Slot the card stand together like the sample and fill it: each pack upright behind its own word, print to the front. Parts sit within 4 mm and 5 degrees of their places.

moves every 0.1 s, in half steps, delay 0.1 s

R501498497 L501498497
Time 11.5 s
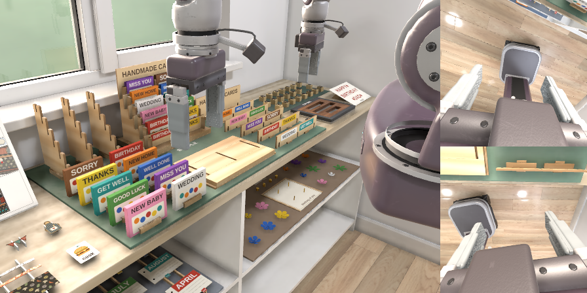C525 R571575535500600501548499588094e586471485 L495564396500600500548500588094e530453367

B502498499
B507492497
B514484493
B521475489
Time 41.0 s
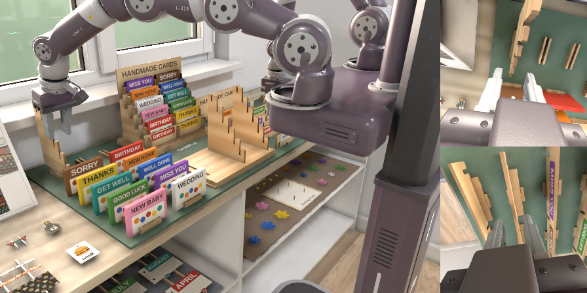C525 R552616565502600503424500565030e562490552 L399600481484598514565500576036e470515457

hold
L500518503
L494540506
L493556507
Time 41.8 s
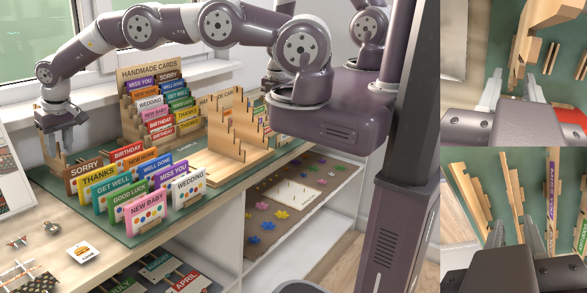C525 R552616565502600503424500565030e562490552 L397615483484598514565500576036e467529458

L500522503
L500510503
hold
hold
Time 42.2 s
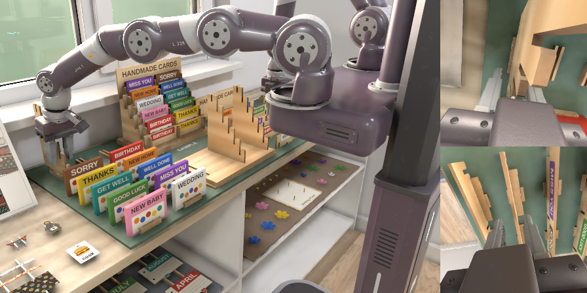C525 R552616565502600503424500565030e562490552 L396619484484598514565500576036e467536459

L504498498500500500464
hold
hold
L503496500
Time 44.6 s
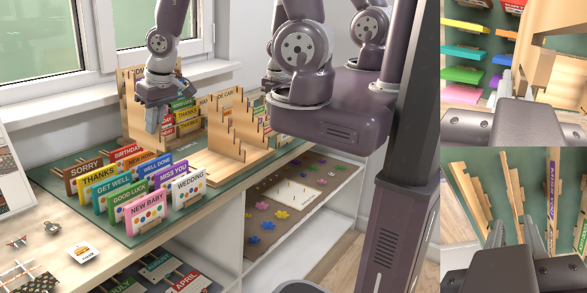C525 R552616565502600503424500565030e562490552 L464594475481598511565503576010e502477455

L607500535500500500500
L603506537499500501500e534488549
L594514534e542504546
L570530525e525524538
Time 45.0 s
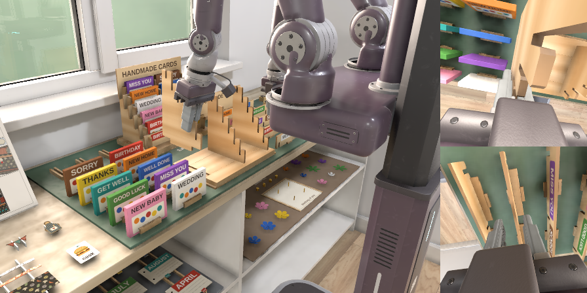C525 R552616565502600503424500565030e562490552 L486596482480597510564506577010e510472464

L544548514503502497500
L520560508506502494500
L509562503507500493500
L503550500507500496500
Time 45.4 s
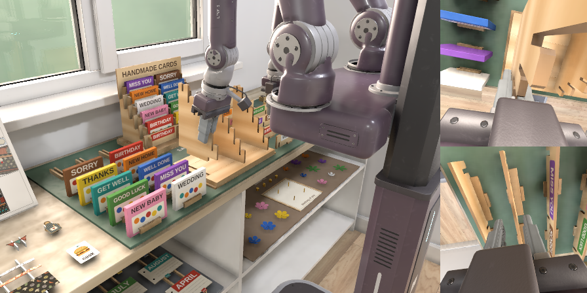C525 R552616565502600503424500565030e562491552 L494607485482598512565503576010e511480471

L503534500504500498500
L503516500
hold
hold
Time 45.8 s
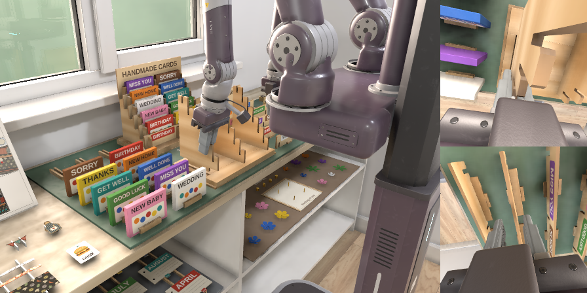C525 R552616565502600503424500565030e562491552 L494613485484598514565500576010e507488474

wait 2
L500500497
hold
L499498499
hold
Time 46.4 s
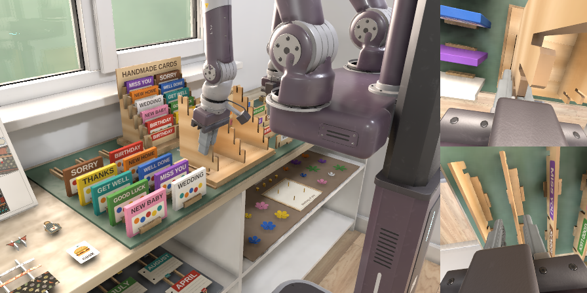C525 R552616565502600503424500565030e562491552 L494613485484598514565500576010e507488474

hold
hold
L501506499
L501512499
L501514499
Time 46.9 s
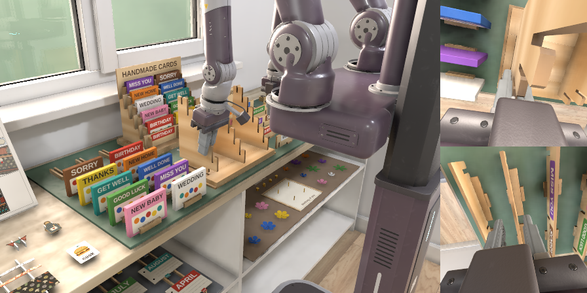C525 R552616565502600503424500565030e562491552 L494614485484598514565500576010e507488474

L501512499
hold
L501504499
hold
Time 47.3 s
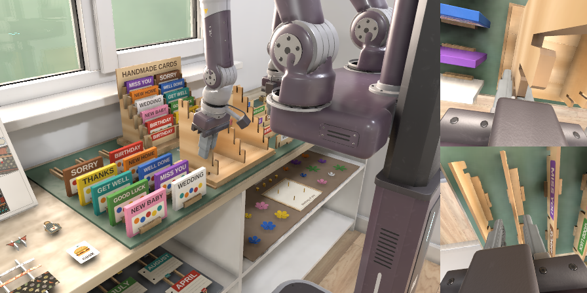C525 R552616565502600503424500565030e562491552 L494616485484598514565500576010e505491475

hold
R501518499 L501508499
R500538500 L501516499501500501519
R500546500 L500514500500500500500
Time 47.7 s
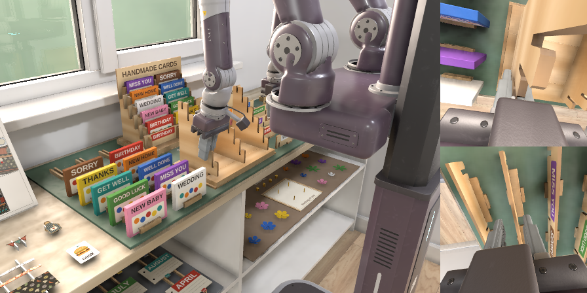C525 R552619565502600503424500565030e562492552 L494618485484598514565500576010e505492475

R500540500 L501500499
R500530500 L507474496
R503520500500500500470 L512448490
R503510500 L515426478
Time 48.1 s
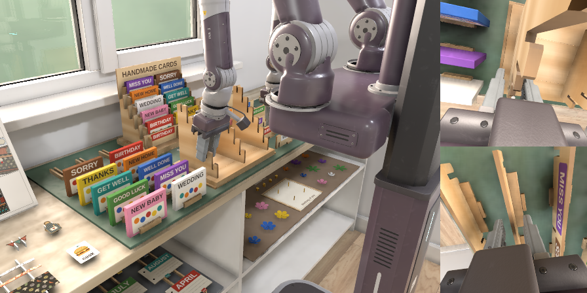C525 R551627565502600503424500565030e560500554 L494616485484598514565500576029e505491475

R501500499 L513414469
R500480497 L499428458497500503500
R501458499 L482454450494502503500
R501436499 L465476456492510503500
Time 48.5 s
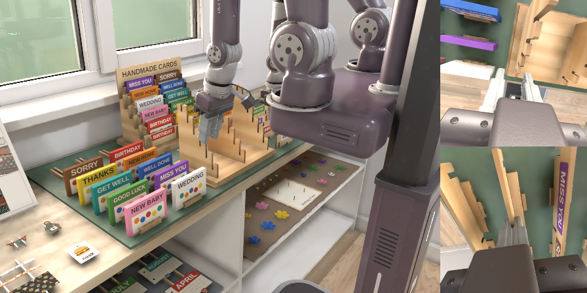C525 R552625565502600503424500565004e560501554 L495600478482598513565501576029e514477464

R504424493 L454490464490522502507
R516424468 L447498472490530502500
R527432443 L446502476487534502500
R526444420 L446502479487536502500e462508494
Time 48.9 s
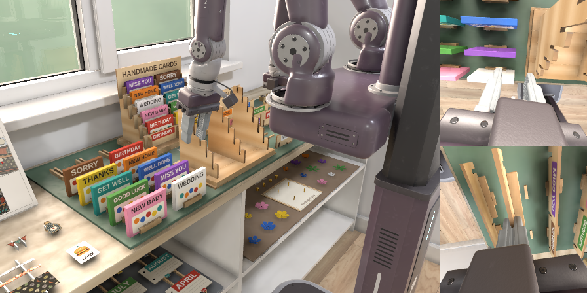C525 R554608560502600503424499565004e565483546 L484599471483598509579508561036e509475457

R513458405499500501500 L444500483489538500500
R486474401 L443502484489538500500
R462488403 L444504486492538500500
R445496407 L446502487493536499500
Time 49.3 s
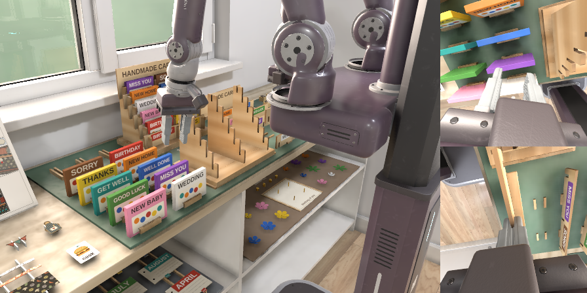C525 R553602543502600504424499565004e567477534 L474599468485599506591511540036e503476456

R437500410 L447500489493536496500
R433502411 L447502489491538497500
R433502414 L450502489493538499500
R433500414 L450502489494536497500
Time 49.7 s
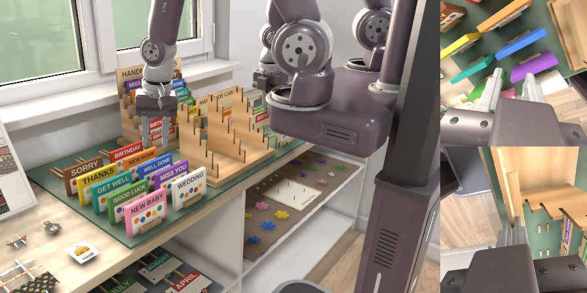C525 R539602524502600504424499565004e559477520 L462600466489599504599510513036e496479455

R431500413 L452500490494536497500
R430500414 L450502491494536497500
R433500417 L450502491494536497500
R439500425 L450502491494536497500
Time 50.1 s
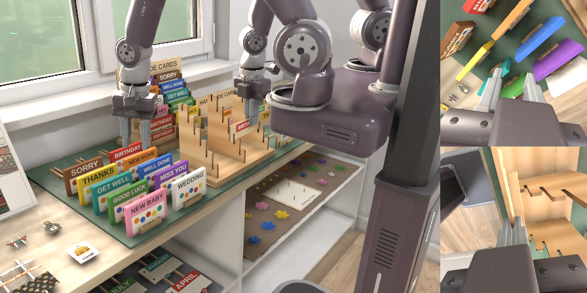C525 R524602507502600503424499565004e553481508 L451601464493600502599507486036e490483454

R447502436 L450500491496536499500
R462508459 L450500491494536500500
R477512478 L449500490492538500500
R490510493 L450502491493538499500
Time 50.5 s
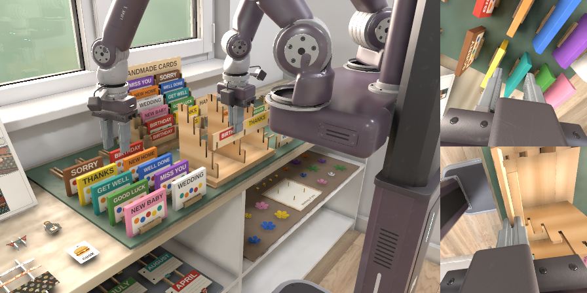C525 R514603495502600503424500565004e548485500 L440601462495600500592504460036e485488453

L452502493496534499500
L460510493499528499500
L470518494499524499500
L482524496499514499500
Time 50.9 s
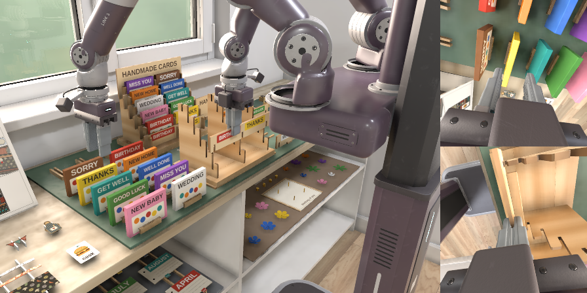C525 R513604495501600502424500565004e547487500 L430603460497600498579501439036e479494452

L491524497500506500500
L500514500
hold
hold
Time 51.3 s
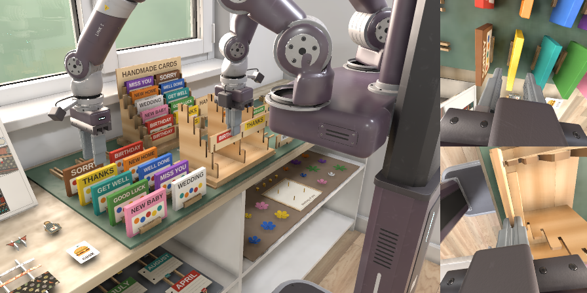C525 R513604495501600502424500565004e547487500 L428608460498600498576500435036e476499452

hold
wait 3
L504498501
hold
hold
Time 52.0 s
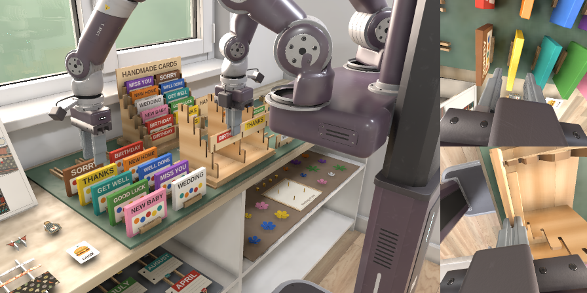C525 R513604495501600502424500565004e547487500 L428608460497600498576501436036e476499452

L503496500
hold
R501510501
R502528504
R500546506
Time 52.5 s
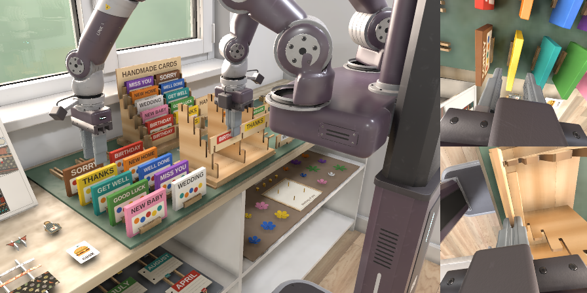C525 R513606495502600502424500565004e547487500 L428608460497600498576501436036e476499452

R502558504
R501556501
R503548500
R503536500
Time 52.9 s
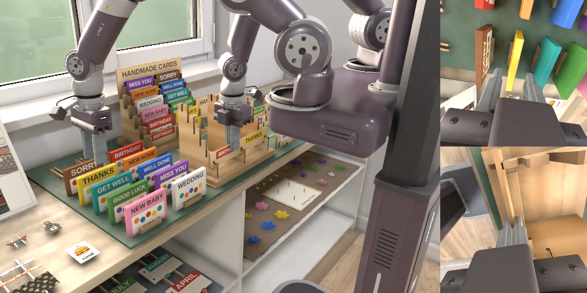C525 R513618496502600502424500565004e541496499 L428608460497600498576501436036e476499452

R503526500
R503516500
hold
R503500500
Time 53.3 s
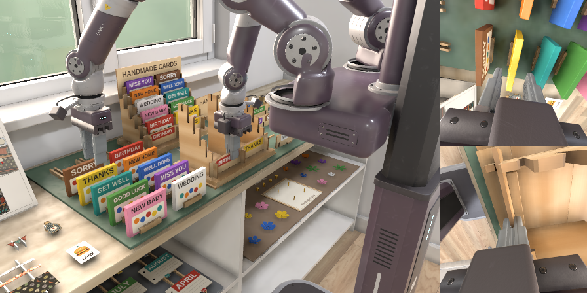C525 R513623496502600503424500565004e539501499 L428608460497600498576501436036e476499452

hold
hold
R503500500500500500518
hold
hold
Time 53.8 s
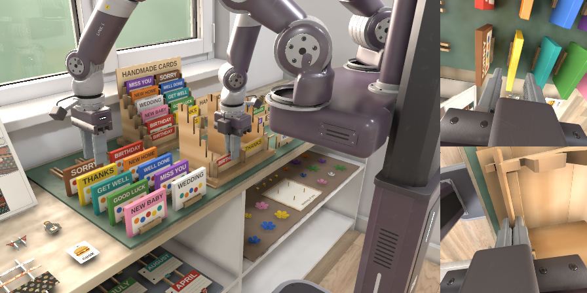C525 R513623496502600503424500565022e539501499 L428608460497600498576501436036e476499452

hold
R503486500
R503462500
R508444497
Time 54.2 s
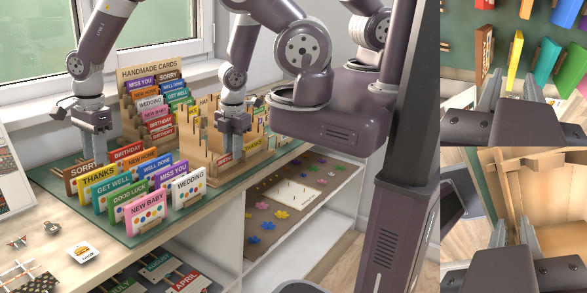C525 R513621496502600503424500565022e539501499 L428608460497600498576501436036e476499452

R517436494
R528446508
R545466534
R561484561
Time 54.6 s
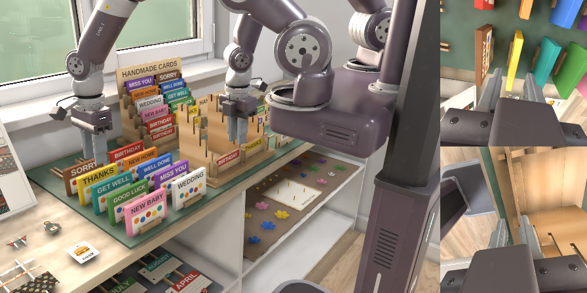C525 R517610497501600503424499565022e545490499 L428608460497600498576501436036e476499452

R570494577
R574498584
R576500586
R576500586
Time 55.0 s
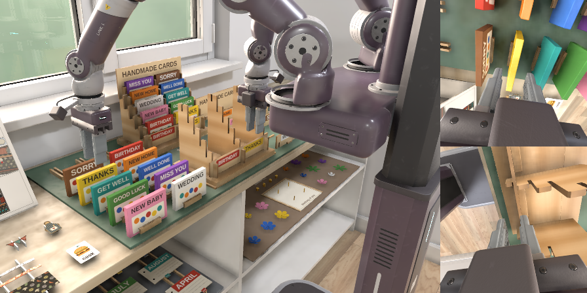C525 R531609513501600502424500565022e550485509 L428608460497600498576501436036e476499452

R574498584
R560498582501500499508
R537498577
R506500580
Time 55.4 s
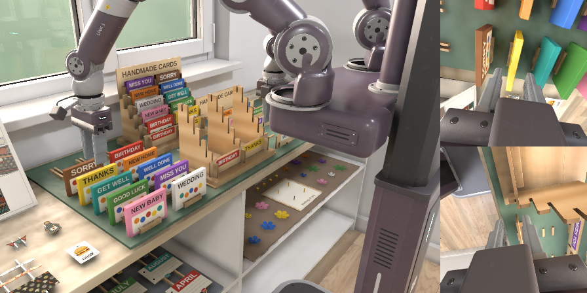C525 R545609530501600502424500565030e556483523 L428608460497600498576501436036e476499452

R477500591
R460502603
R456502607
R456500607
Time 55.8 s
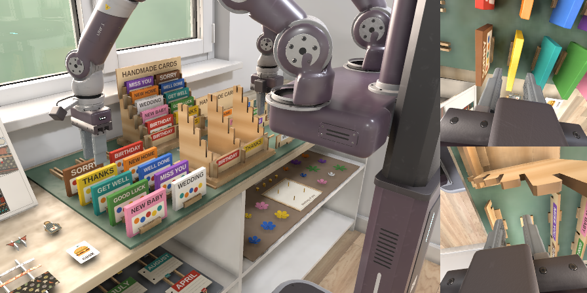C525 R540609549502600502424500565030e555484537 L428608460497600498576501436036e476499452

R457500606
R457502606
R456502607
R457506600
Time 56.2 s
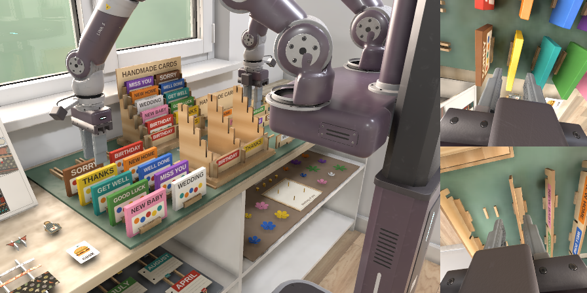C525 R531610572502600502424500565030e555489549 L428608460497600498576501436036e476499452

R464516587
R475524564
R488528536
R496522513
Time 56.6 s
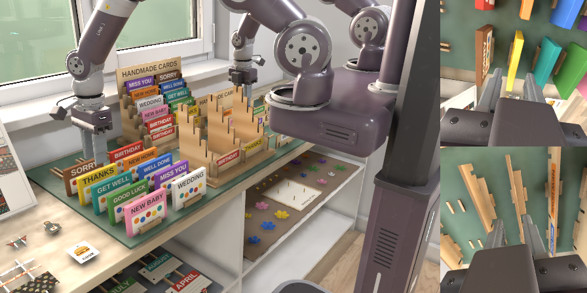C525 R525614588503600502424501565030e553498558 L428608460497600498576501436036e476499452

R499510504
hold
hold
hold
R503518500
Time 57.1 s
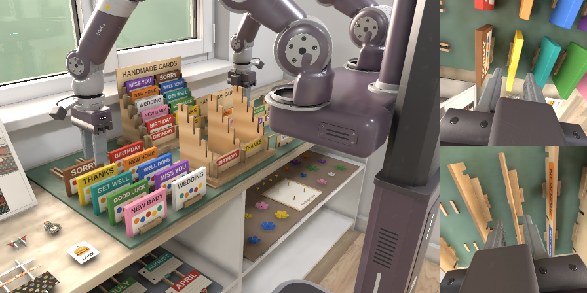C525 R524616589502600503424500565030e553502559 L428608460497600498576501436036e476499452

R503538500
R503546500
R503540503
R504532501
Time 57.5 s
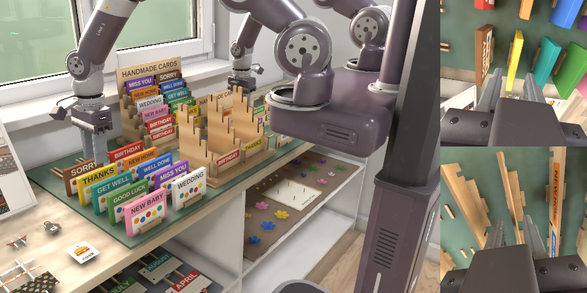C525 R524622589502600503424500565030e551507560 L428608460497600498576501436036e476499452

R503522500
R501510499
hold
R503500500
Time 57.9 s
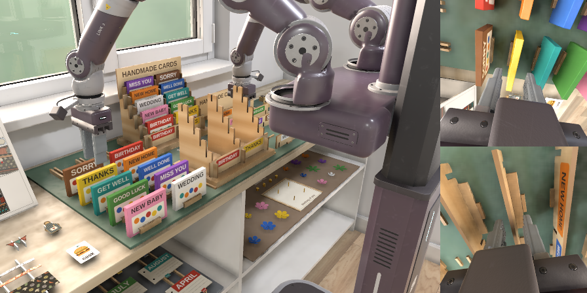C525 R524628589502600503424500565030e550511561 L428608460497600498576501436036e476499452

R501498501500500500470
hold
hold
hold
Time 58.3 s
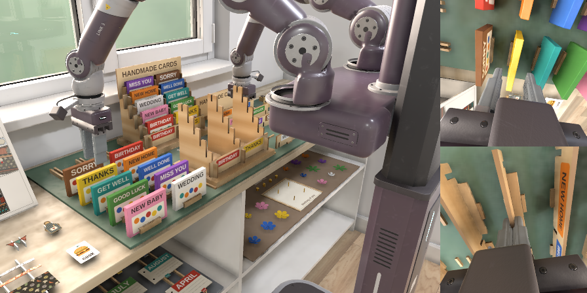C525 R524628589502600503424500565004e550511562 L428608460497600498576501436036e476499452

R501496499
R503478500
R504456498
R506434497
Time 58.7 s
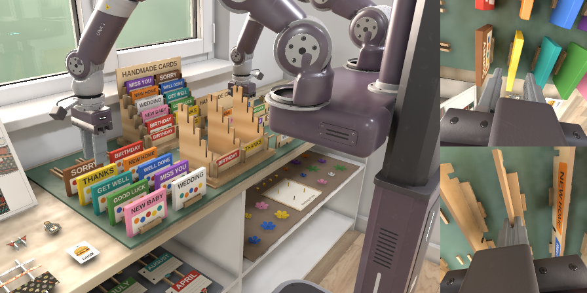C525 R525625589502600503424500565004e550510561 L428608460497600498576501436036e476499452

R510422490
R528428471
R547440448
R563452430
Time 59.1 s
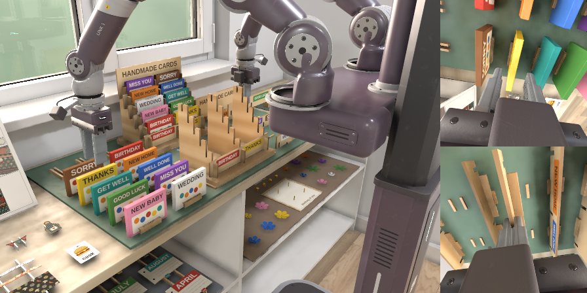C525 R528610585502600504424499565004e555497557 L428608460497600498576500436036e476499452

R572460422
R574464419
R573464417
R567464415
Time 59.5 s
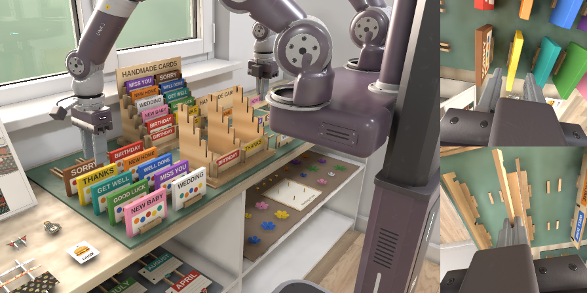C525 R542602569502600504424499565004e562483548 L428608460497600498576501436036e476499452

R556466409
R524472402e507464440
R490480397
R458490399
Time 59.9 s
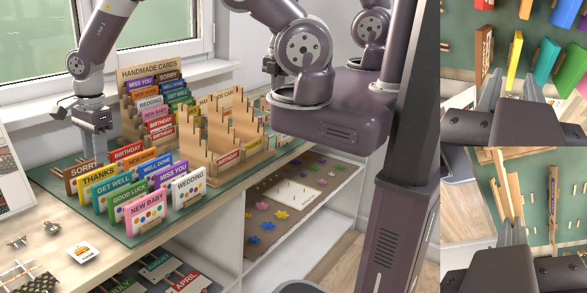C525 R550595549502600504424499565004e568473536 L428607460497600498576501436036e476499452

R438498405
R431500410
R430500411
R428500410
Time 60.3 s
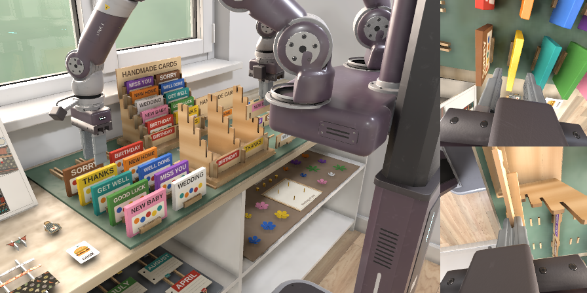C525 R535595527503600504424500565004e560473520 L428608460497600498576501436036e476499452

R427500411
R427500411
R428500413
R433500420
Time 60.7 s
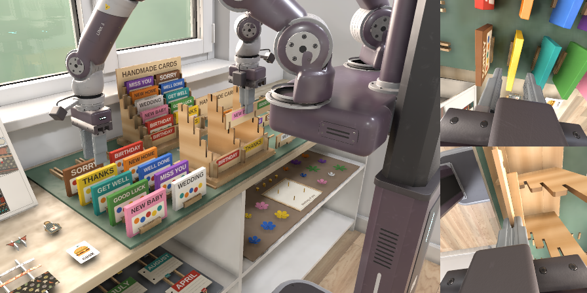C525 R519595509503600504424500565004e553477508 L428608460497600498576501436036e476499452

R443502432
R458508454
R475514477
R488510492
